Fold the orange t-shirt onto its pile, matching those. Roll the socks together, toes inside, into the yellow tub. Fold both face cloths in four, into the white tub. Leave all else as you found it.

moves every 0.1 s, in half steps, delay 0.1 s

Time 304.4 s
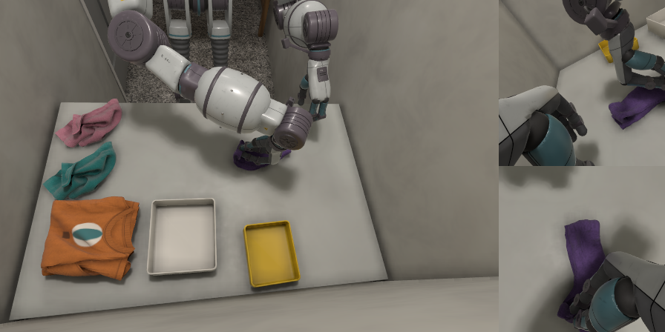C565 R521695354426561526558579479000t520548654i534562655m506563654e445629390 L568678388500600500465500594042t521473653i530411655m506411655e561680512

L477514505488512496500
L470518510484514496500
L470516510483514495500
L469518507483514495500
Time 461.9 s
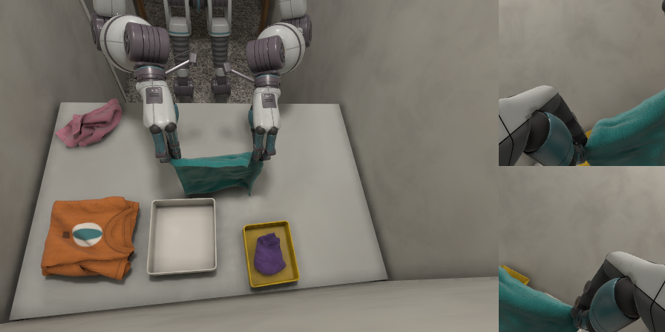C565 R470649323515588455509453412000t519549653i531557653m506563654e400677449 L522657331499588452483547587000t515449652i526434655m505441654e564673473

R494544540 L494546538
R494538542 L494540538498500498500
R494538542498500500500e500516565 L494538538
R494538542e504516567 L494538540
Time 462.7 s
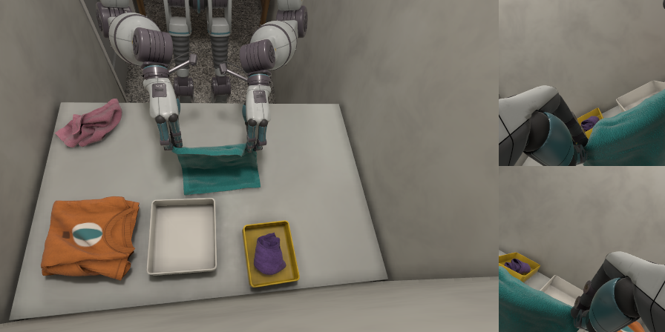C565 R468665339515587453509451413000t519549653i531557653m506563654e397683473 L520673347500587451483548586000t515449652i526434655m505441654e563678494

R496522538498500500500 L495522534
R497520534 L496518530
R495520532 L496516530e505500531
R496518530 L496514526e506500529
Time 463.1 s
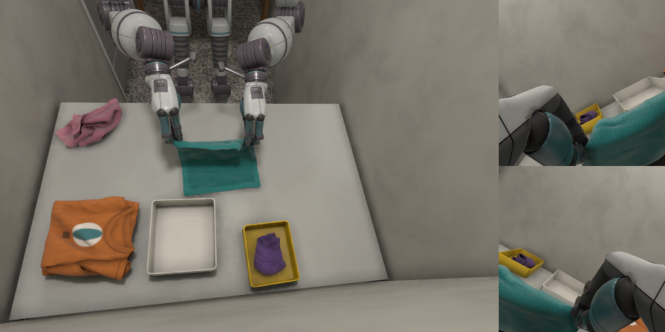C565 R466670347515587452509451413000t519549653i531557653m506563654e395684483 L519678354500587450483549585000t515449652i526434655m505441654e562680503

R496516530 L496512526
R496514526 L496512524500500500500
R496512526 L497510522
R496510524 L497508520
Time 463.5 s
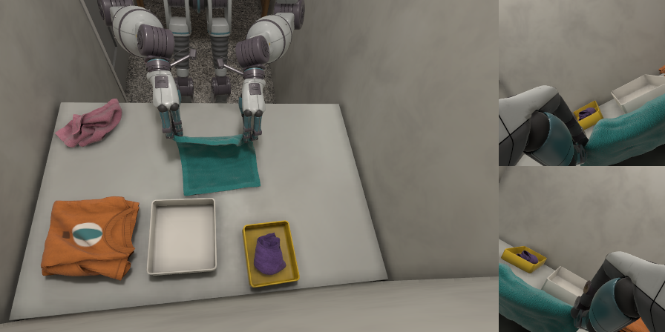C565 R466674354515587452509451413000t519549653i531557653m506563654e393684490 L518680360500587450483549585000t515449652i526434655m505441654e562680509

R497510522 L497506520498500500500
R498508514 L498504514
hold
hold
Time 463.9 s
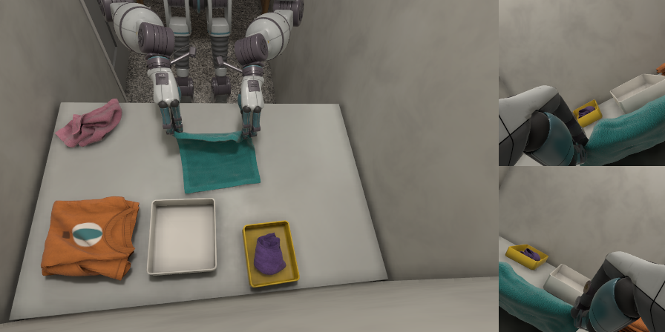C565 R465676358515587452509451413000t519549653i531557653m506563654e393684495 L518682363500586449483550585000t515449652i526434655m505441654e561680513

hold
R500500498498500500500
hold
R499502504 L500502502
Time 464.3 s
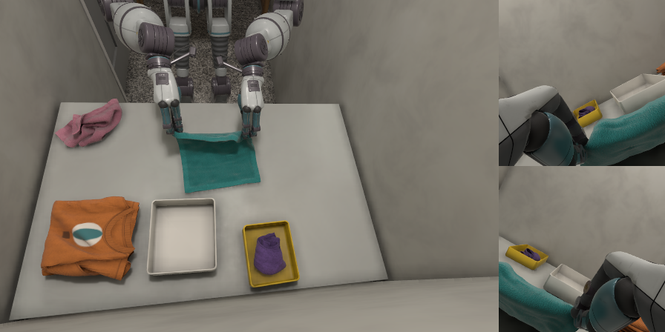C565 R465676358515586452509450414000t519549653i531557653m506563654e393684496 L518682363500586449483550585000t515449652i526434655m505441654e561680513

R499508508 L499506506
R498512514498500500500 L499510510498500500500
R497514518496500499500e494498529 L498512514496500499500
R497516520494500499500e495498536 L497512518494500499500
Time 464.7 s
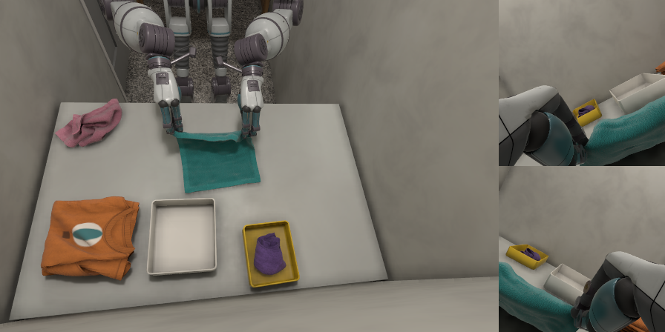C565 R465677359515586451509450414000t519549653i531557653m506563654e392684498 L517683364500586449483550585000t515449652i526434655m505441654e561680515

R496520524494502499500e498496542 L497516520494500499500
R496524526494502499500e500494551 L497520522494500499500
R496526530492500499500e503494557 L496520524492500499500
R495532534492500499500e507492564 L496524528492500499500
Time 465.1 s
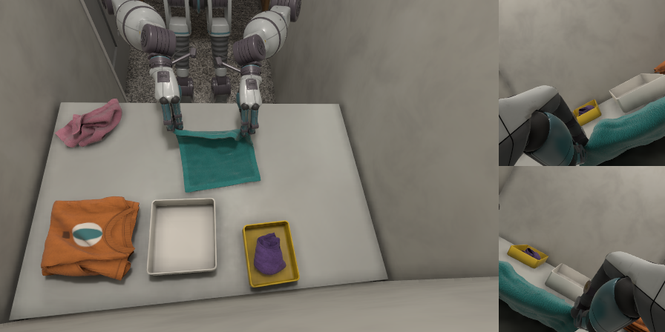C565 R464681364515584448508446416000t519549653i531557653m506563654e392683506 L517686368501584446483554583000t515449652i526434655m505441654e559680522

R496534538492500499500e501490561 L494526527492498499500
R497528534492502499500e487486549 L494520525490498499500
R495534534492502499500e485486546 L494526527492500499500
R496530530492500499500e491486545 L496522524492500499500
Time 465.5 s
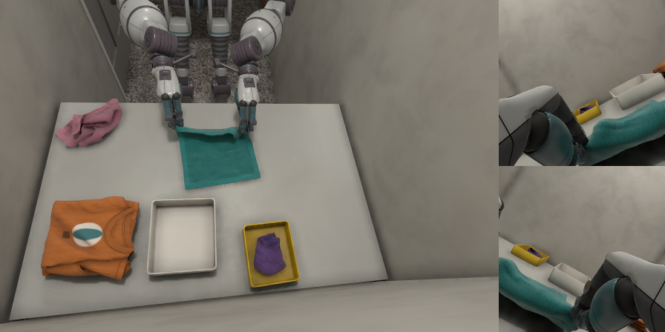C565 R463686370516581444507442419000t519549653i531557653m506563654e391681518 L516690372502581442483558580000t515449652i526434655m505441654e554680532

R496528530494500499500e490488537 L497520522494500499500
R496520524494500501500e492490529 L497514520494500499500
R497522522e501492531 L495516517496500499500
R498516516496500499500e508492528 L498512512496498499500
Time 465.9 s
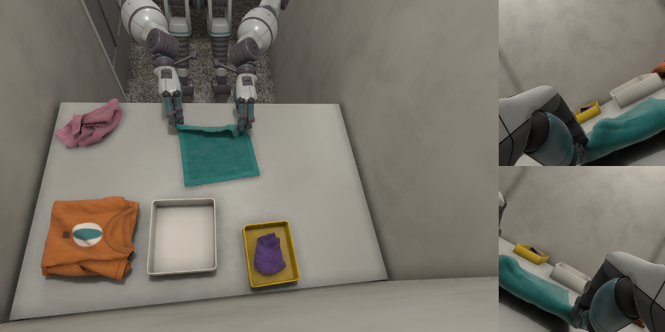C565 R462693377516578439506438422000t519549653i531557653m506563654e389678526 L515694378502578437483562577000t516449652i526434655m505441654e549680540

R498514514e503494521 L499510510496498499500
R499512510498500500500e498496514 L499508508
Re499498506
hold
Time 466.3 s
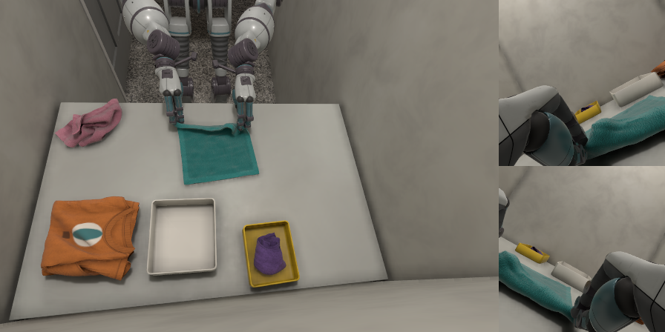C565 R462696380516577438506436423000t519549653i531557653m506563654e389677531 L515697380503576436483564575000t516449652i526434655m505441654e544679544

R502500500
hold
hold
hold
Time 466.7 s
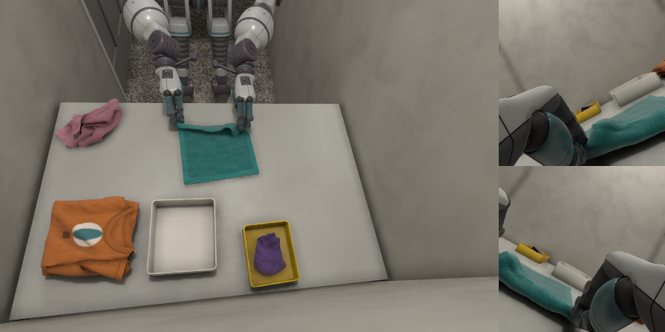C565 R462696380516576438506436423000t519549653i531557653m506563654e390677531 L515696380503576435483564575000t516449652i526434655m505441654e544679544

R500498500
hold
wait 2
R498498500t505525490i498489495m500493496 L500498502t508480492i502517493m501505497
R498498502t503509496i499501499m500503498 L500496502502500500500t507494497i502504497m501494500
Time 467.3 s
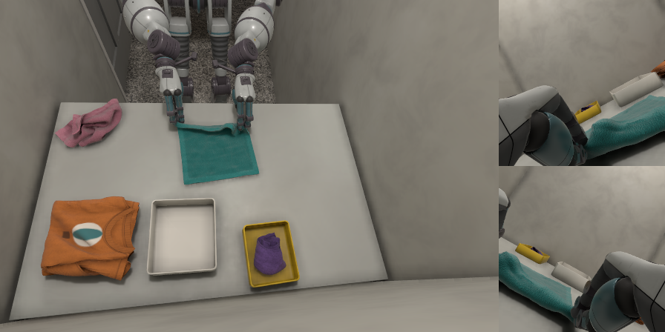C565 R462696380516576438506436423000t519549653i531557653m506563654e390677531 L515696380503576435483564575000t516449652i527434655m505441654e544679544

R497496504502500500500t502492499i499515502m500512500 L499496504t506511501i503490499m500484502
Rt502486500i499521501m500516500 L501496504t505516502i502483501m500481501
R500496502502500500500t503483501i500515501m500514501 L501498504502502500500t505517502i501486500m501485500
R498496502502500500500t501491501i500510500m500507501 L502498502t501509501m501490500
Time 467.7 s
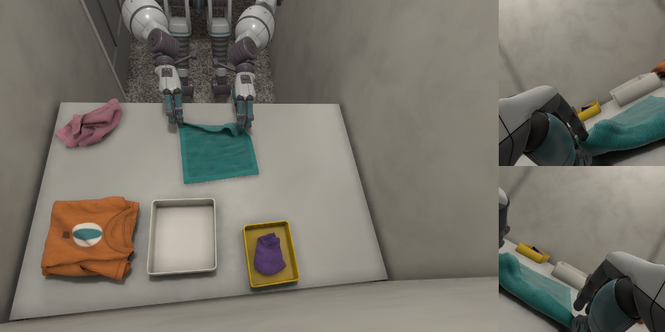C565 R462695380516577438506437423015t521540653i530575655m506577654e388677531 L515696381503577436483563576018t521461653i530421655m505424655e545679544

R497496504502500500500 L502496502502500500500t500502500i500500499m500497500
R497498504502500500500m500499500
R499498504502500500500 L499496504502500500500m500501500
R500496502502500500500 L499496504502500500500t500499500
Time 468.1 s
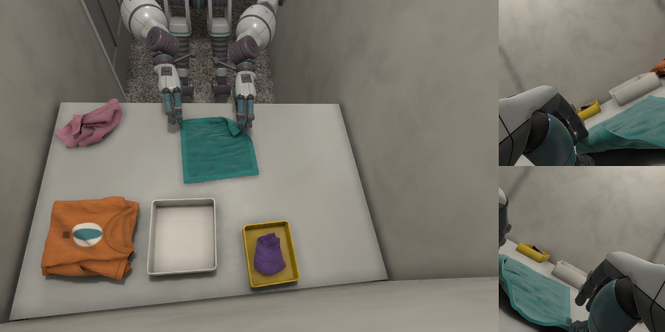C565 R461694381516578439506438422026t522534653i530581655m506581655e387676530 L515695381503578437483562576027t521466653i530418654m505419654e547679544

hold
L500500500
hold
hold
R496494499504500501500e482500485 L504494501502500500500
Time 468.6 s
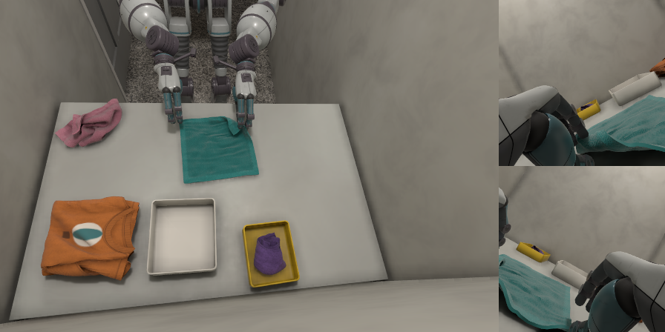C565 R461694381516578440507439421026t522535653i530581655m506581655e386676530 L515695382503578438483562577026t522465653i530419654m506419654e548679544

R494488499506500501500e469500475 L506486503506500501500
R492478497510500503500 L509478505508500499500
R492476499512500504500 L511474506510502500500
R488468496514498504500 L513466506512502500500
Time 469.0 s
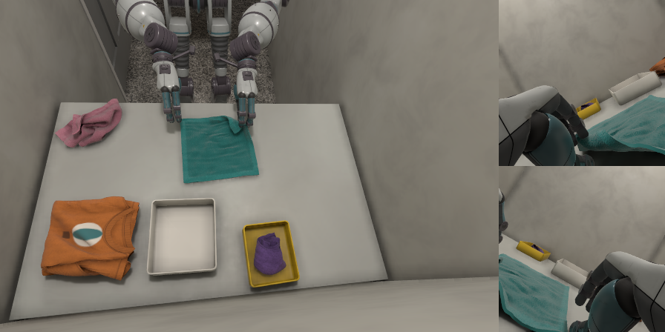C565 R460692381515580442507441420026t522535653i530581655m506581655e381676526 L516693382502580440483560578026t522465653i530419654m506419654e552678542

R488468498515498506500 L515466508514500500500e557490470
R488466496515500506500 L513466508514500500500e549490469
R490472499516500504500 L513470508512502498500
R492478499512498504500 L509476505510502500500
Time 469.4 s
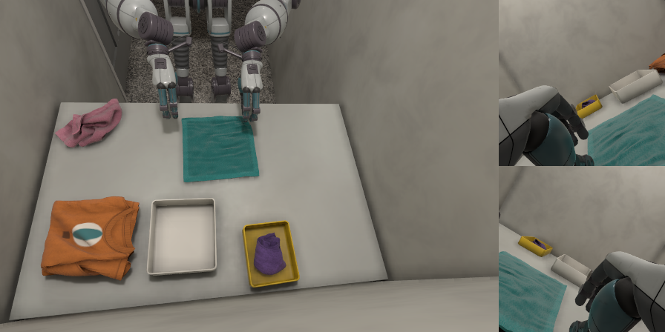C565 R458686381513586450510449415026t522535653i530581655m506581655e374676516 L518687384502585447484553583025t522465653i530419654m506419654e562676537

R494484501510498503500 L507484505508500499500
R496490499 L504490503
hold
hold
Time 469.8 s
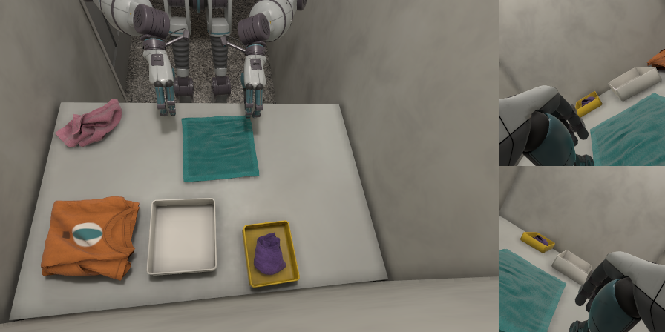C565 R457683381511590457511456411026t522535653i530581655m506581655e372676510 L520683386502588453484547587025t522465653i530419654m506419654e566675534

hold
hold
hold
L500500498
hold
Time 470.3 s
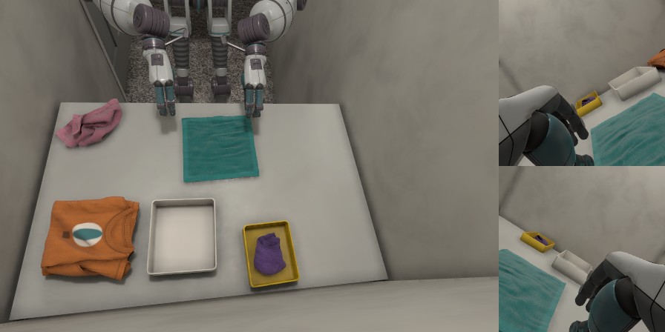C565 R457682381511590457511456411026t522535653i530581655m506581655e372676510 L520682386503588453484547587025t522465653i530419654m506419654e566675534

hold
hold
R512504502504500501500 L497504504506500501500
R526508502510500501500 L495510509512500502500
R538514502516500504500e534518463 L492514513518502501500
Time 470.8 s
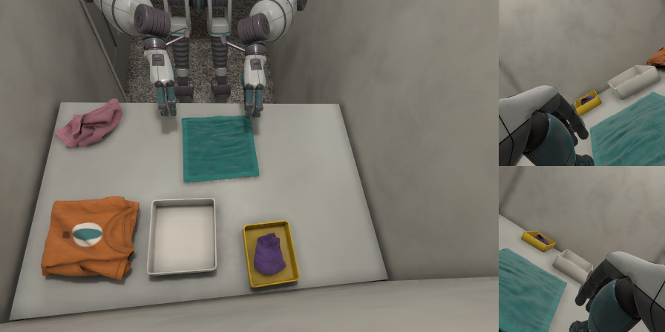C565 R457683381511590458512457410026t522535653i530581655m506581655e372676509 L520683386502589454484546587025t522465653i530419654m506419654e567676533

R542520502521500507500 L492522515524502500500
R540530504525500508500 L492528513528500500500
R532536503527498508500 L495536509532500503500
R518538501527498506500 L495538507532500503500
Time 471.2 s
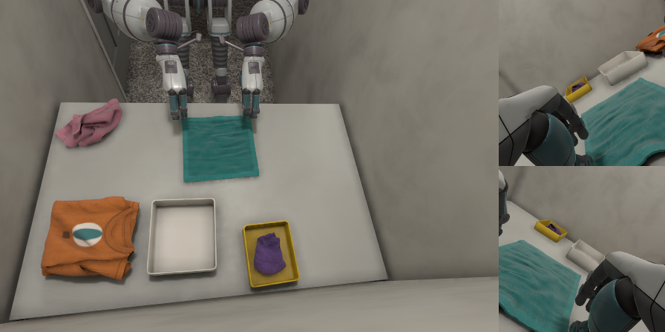C565 R465687382507595471513470405026t522535653i530581655m506581655e381680502 L519687389502595468485532594025t522465653i530419654m506419654e568676528

R508538499526498504500 L497536504528502502500
R502534500522500503500 L498532500522502503500
R500526500516500502500 L502526498516500502500
R500514502 L502514500510500501500
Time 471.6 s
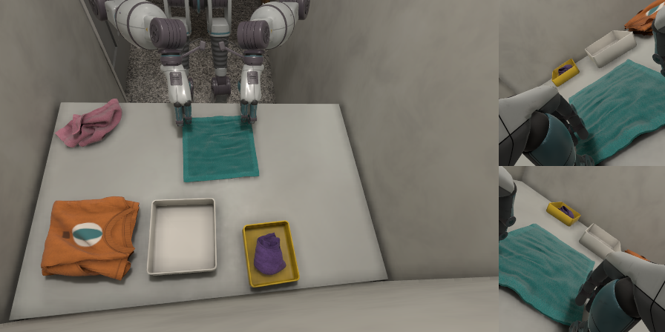C565 R467696383503599489515489402026t522535653i530581655m506581655e386682494 L518696391500599488485512598025t522465653i530419654m506419654e568677521

L500504500
Le507498495
hold
hold
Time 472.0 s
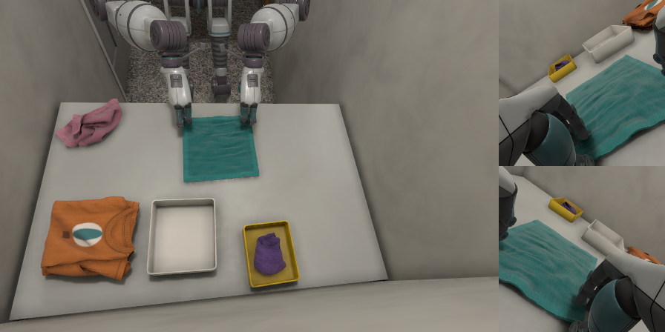C565 R467697384503600491515491402026t522535653i530581655m506581655e386682494 L518697391499600491485509599025t522465653i530419654m506419654e568677519

hold
hold
hold
R500502498
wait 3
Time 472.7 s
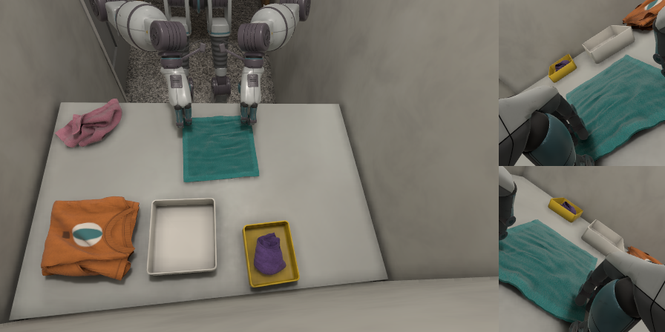C565 R467697383503600491515491402026t522535653i530581655m506581655e386682494 L518697391499600491485509599025t522465653i530419654m506419654e568677519

R500504502 L500506500
R500510502 L500512500
R500514500 L500514500
R500512500 L500514500
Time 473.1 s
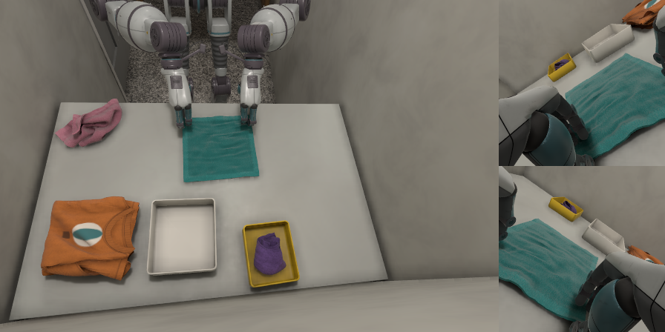C565 R467698384503600491515491402026t522535653i530581655m506581655e386682494 L518698391499600491485509599025t522465653i530419654m506419654e568677519

R500512500 L500514500
R498512500 L500512500
R498508500 L500506500
hold
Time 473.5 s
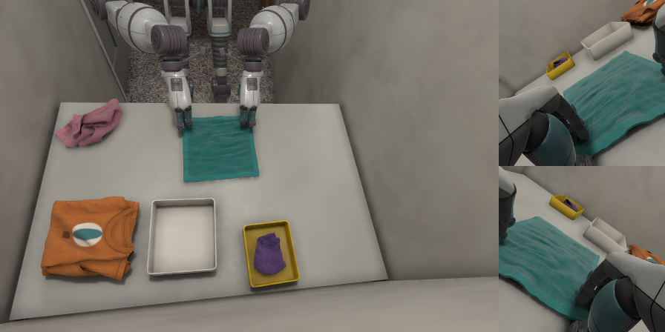C565 R467701383503600491515491402026t522535653i530581655m506581655e386682495 L518701391499600491485509599025t521465653i530419654m506419654e568677520

Rt499501500
hold
L500504498
R500504500
R500506498 L500506500
hold
R500506498
L502506498t500502501
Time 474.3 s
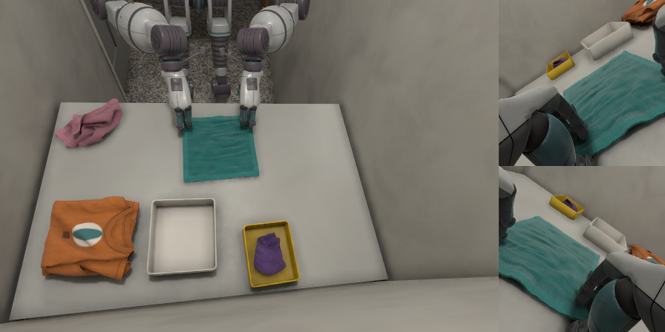C565 R467701384503600491515491401025t521536653i530581655m506581655e386682495 L518701391499600491485509599024t521464653i530419654m506419654e568677520

hold
Rt499502500i500498500m500498500 Lt500501500m500502500
Rt500505500i500495500m500495500 L501508496t500497500i500504500m500505500
R501506494i500495500m500495500 L501506494t500496500
Rt500505500i500495500m500495500 L501506492i500504500m500505500
R501506492t500505500i500494500m500495500 Lt500495500i500504500m500505500
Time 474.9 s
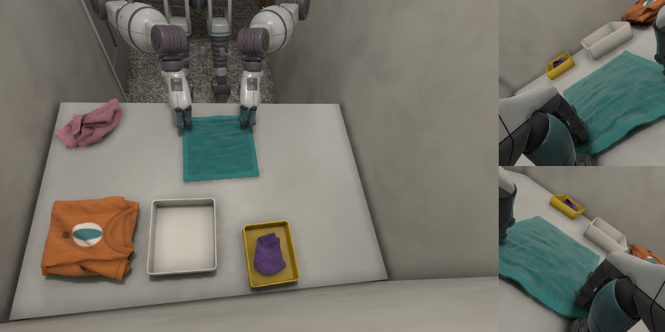C565 R467701384503600492515491401020t521537653i530578655m506577655e386682495 L518701391499600491485508599022t521464653i530421654m506423654e568677520

R501506492t500506500i500494500m500495500 L501506492t500495500i500504500m500505500
R499506492t500506500i500494500m500494500 Lt500495500i500504500m500505500
R499506492t500507500i500493500m500494500 L503506494t500495500i500504500m500505500
Rt500507499i500493499m500494499 L503506494t500495500i500504500m500505500
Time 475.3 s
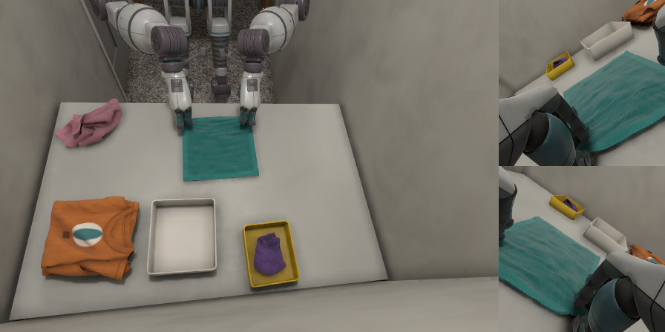C565 R467701383503600491515491402008t522542654i530571655m506570655e386682494 L518701390499600491485509599010t522458654i530427654m506429655e567677519

R501506494t500508499i500492499m500494499 L501506492t499494500i500505500m500505500
R501506494t499507499m500494500 L501506494t499494500i500505500m500505500
Rt500502499m500495500 Lt499494499i500505500m500505500
Rt500513496i499491497m500496498 Lt500493499i500505500m500504500
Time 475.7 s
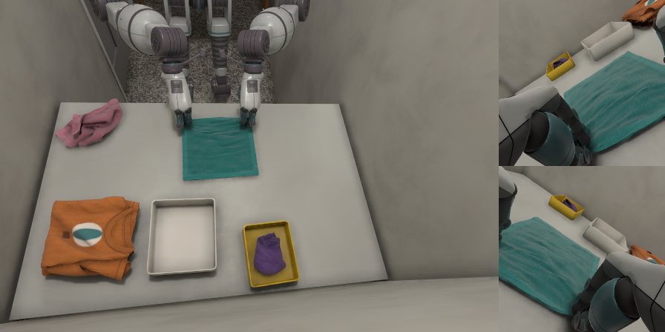C565 R468701382503600491515491402000t522547654i530564655m506564655e387683493 L518701389499600491485509599000t522453654i530432655m506436655e567678518

Rt502524492i499484494m501494496 Lt500492499i500506500
Rt503532488i498480491m501491495 Lt500492498i500504499m500502499
R500504498502500500500t503529488 Lt501481494i499511496m501507497
Lt502472489i499517493m501510495
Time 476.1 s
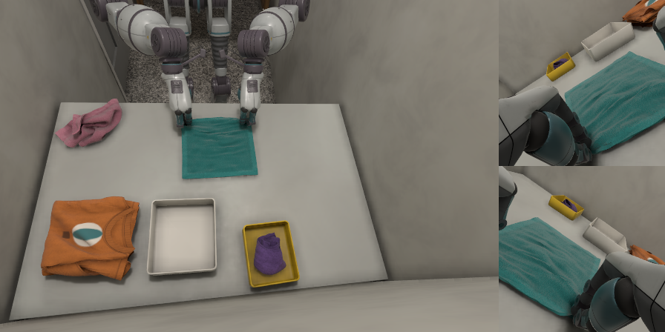C565 R468701381503600491515491402000t521552653i532560654m506562654e387683493 L518701389499600491485509599000t522452655i530435655m506437655e567678518

Lt503469487i499519492m501511495
hold
Li494515493
Li492511494
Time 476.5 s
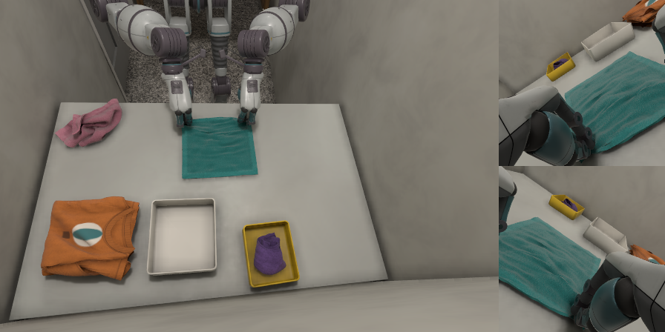C565 R468701381503600492515491401000t520553653i532561655m506559653e387683493 L518701389499600491486509599000t522444652i537441654m506439655e567678518

Li494514493
Lt506478490i499518492m501510494
L502508498
R500500498e494498497 L502504498
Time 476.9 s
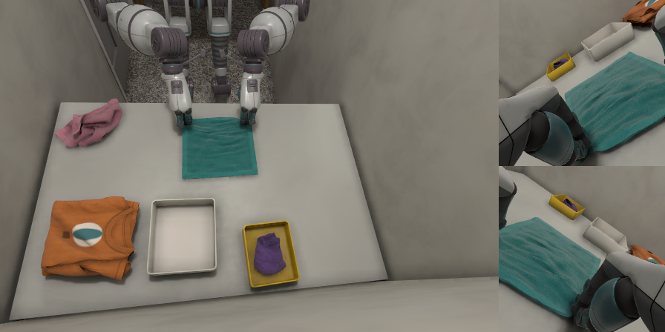C565 R468701381503600492515491401000t520553653i532561655m506559653e387683493 L518701389499600491485509599000t518443652i528436655m506438655e567678518

R501494496e495498495 L503498496
R499486494498500500500e497498491 L503488494
R499478494 L501478494498500502500
R501472496498500498500 L501470494
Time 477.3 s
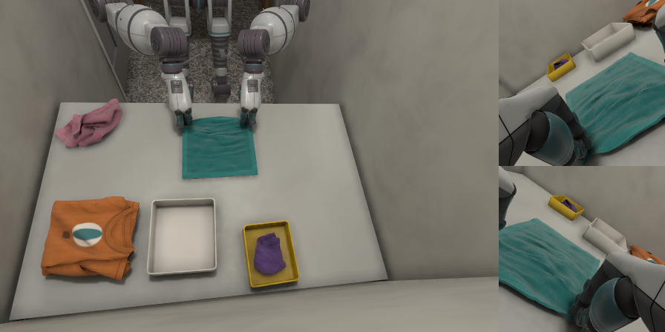C565 R468699381503600491515491402000t520553653i532561655m506559653e386682492 L518700388499600491485509599000t518443651i529436655m505438655e567677517

R501470494 L501468494498498502500
R501476496 L501474494
R501482496 L501482496
R500490498500500498500 L500490498t504506502i501499500m500498499
